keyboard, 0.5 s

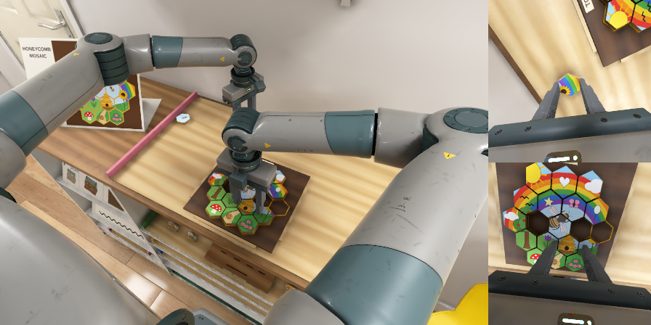R -16 627 397, 0 100 0, 87 0 -49, 56. L -23 633 713, 0 100 0, -74 0 -67, 45. Base. Camera 674, -3 76 65, 100 4 0

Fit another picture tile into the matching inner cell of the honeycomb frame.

R> d78 r11 s51 e3 L> d28 r15 s100 q34 x10
